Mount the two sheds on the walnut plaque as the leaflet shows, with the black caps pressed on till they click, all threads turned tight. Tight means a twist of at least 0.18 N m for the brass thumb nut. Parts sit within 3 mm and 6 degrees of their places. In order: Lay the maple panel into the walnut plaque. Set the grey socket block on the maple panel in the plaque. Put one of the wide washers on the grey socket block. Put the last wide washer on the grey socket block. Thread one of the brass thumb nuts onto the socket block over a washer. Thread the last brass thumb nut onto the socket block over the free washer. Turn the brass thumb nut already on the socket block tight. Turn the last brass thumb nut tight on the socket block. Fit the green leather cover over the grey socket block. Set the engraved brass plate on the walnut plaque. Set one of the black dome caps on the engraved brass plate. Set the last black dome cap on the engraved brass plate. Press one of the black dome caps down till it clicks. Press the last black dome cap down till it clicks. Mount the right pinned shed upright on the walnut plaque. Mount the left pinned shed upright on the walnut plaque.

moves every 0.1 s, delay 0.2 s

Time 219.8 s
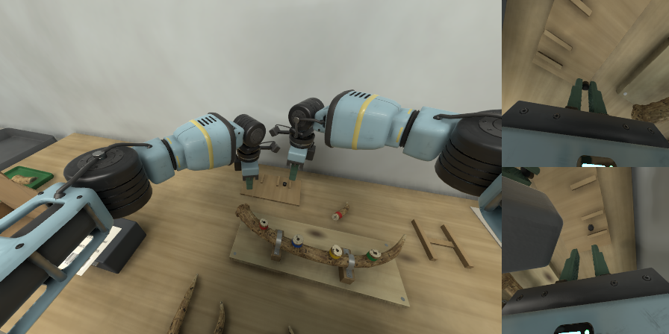C542 R532610361500600499530501595024e577543302 L496617355500600500509500400013e437555303 E500542

L499499499
hold
hold
hold
hold
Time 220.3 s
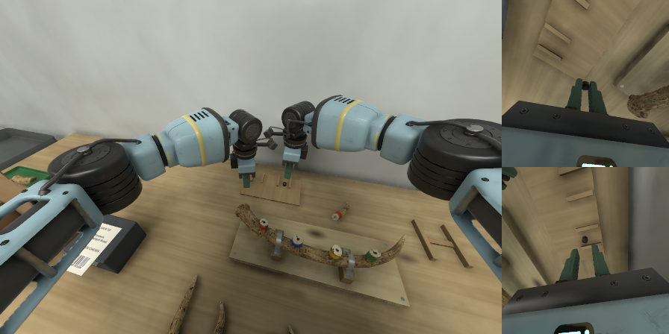C542 R531612365500600500526500597024e574544303 L494615354500600499509499400013e435554303 E500542

hold
hold
R499500501
hold
R499500500500499500500
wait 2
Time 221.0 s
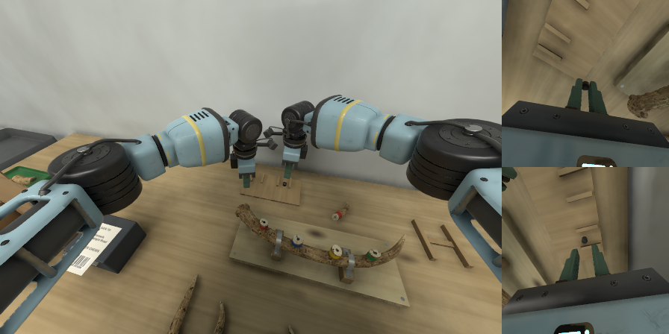C542 R530612365500600500525500597024e573544303 L494615354500600499509499400013e436554303 E500542

R500503500
R499508500
R498514500
R498517500
R498520500
